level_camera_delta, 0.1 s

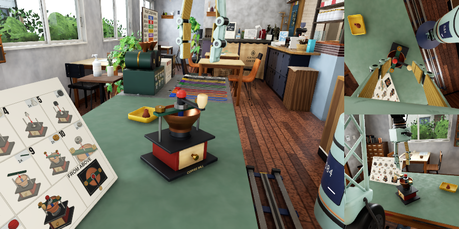R 73 49 634, -1 100 0, 76 1 -65, 80. Camera 380, 1 34 94, 100 -2 0

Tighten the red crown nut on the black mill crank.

R518494498500500498500
